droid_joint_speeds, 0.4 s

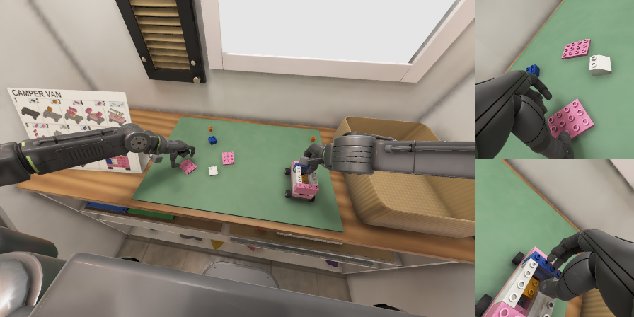R joints 112 54 -121 135 50 -68 94, 453 -166 129, 1 1 -100, 100 -3 1, 29, tips 13 21 105, 21 63 107, 6 62 107, -9 34 55, -18 33 49. L joints 87 75 -108 112 88 -33 3, 472 269 47, -7 -12 -99, -83 55 0, 34, tips 13 -7 93, 13 -71 94, 5 -37 62, -8 -34 56, -18 -33 50. Torso joints 674. Base. Head 8 51. Camera 129 12 538, 62 9 -78, 15 -99 0

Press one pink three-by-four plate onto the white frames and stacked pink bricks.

[0.00, 0.00, 0.00, 0.00, 0.00, 0.00, 0.00, 0.69, 0.000, 0.000, 0.000, -0.002, -0.009, -0.002, 0.000, -0.009, -0.004, 0.000, 0.000, 0.000, 0.000, 0.000, 0.000, 0.00, 0.00, 0.00, 0.00, 0.00, 0.00, 0.00, 0.57, 0.000, 0.000, 0.000, 0.000, 0.000, 0.000, 0.000, 0.000, 0.000, 0.000, 0.000, 0.000, 0.000, 0.000, 0.000, 0.000, 0.000, 0.000, 0.000, 0.00, 0.00]
